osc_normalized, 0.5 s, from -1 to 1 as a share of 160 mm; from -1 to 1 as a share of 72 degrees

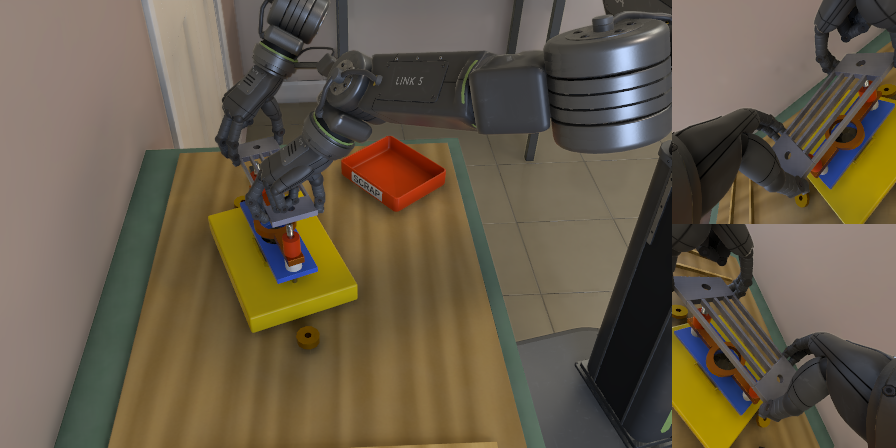R 628 -123 181, 0 0 -100, 93 37 0, 60, tips 13 2 105, 20 76 105, 5 72 105, -8 34 51, -18 33 46. L 607 27 181, 0 0 -100, -99 11 0, 60, tips 13 -2 105, 20 -76 105, 5 -72 105, -8 -34 51, -18 -33 45. Base. Camera 699 706 757, -16 -73 -66, -97 24 -3

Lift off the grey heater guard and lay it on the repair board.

[-0.284, 0.585, 0.033, 0.000, 0.000, 0.000, -0.11, 0.000, 0.000, 0.000, 0.000, 0.000, 0.000, 0.000, 0.000, 0.000, 0.000, 0.003, -0.009, -0.002, 0.007, -0.007, -0.281, 0.582, 0.031, 0.001, 0.001, 0.000, -0.12, -0.004, -0.008, 0.000, 0.000, 0.000, 0.000, 0.000, 0.000, 0.000, 0.000, -0.003, -0.009, -0.002, -0.007, -0.007, 0.000, 0.000, 0.000]
